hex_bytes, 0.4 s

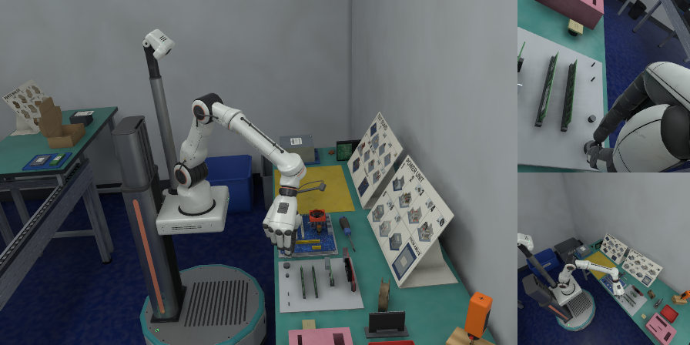R 20 988 1297, 0 100 -1, -37 -1 -93, 0, tips 22 51 176, 24 80 178, 9 62 91, -14 59 81, -31 59 73. Base. Camera 1048, -4 46 89, 100 9 0

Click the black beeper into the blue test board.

5FC33C7C9819801723FFF8008008007F28037FC8018127F38008008007F88107F3800800800
